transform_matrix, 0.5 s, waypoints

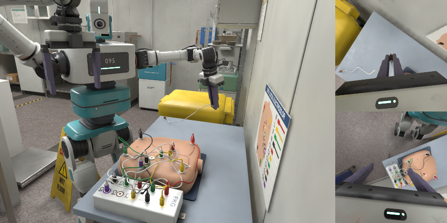R 370 -240 373, 0 0 -100, 0 100 0, 128. L 466 393 213, 8 27 -96, 96 -27 0, 14. Base. Camera 1048 -482 538, -68 65 -34, 68 73 3
right matrix: -1.000 0.001 0.001 0.370 0.001 1.000 -0.001 -0.240 -0.001 -0.001 -1.000 0.373; gripper: 0.128
left matrix: 0.261 0.962 0.077 0.466 0.922 -0.272 0.274 0.393 0.285 -0.001 -0.959 0.213; gripper: 0.014
base: 0.000 0.000 0.000

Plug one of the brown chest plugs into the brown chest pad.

right matrix: -1.000 0.001 0.001 0.370 0.001 1.000 0.000 -0.240 -0.001 0.000 -1.000 0.373
left matrix: -0.180 0.983 0.018 0.465 0.979 0.181 -0.091 0.197 -0.093 0.001 -0.996 0.214; gripper: 0.000
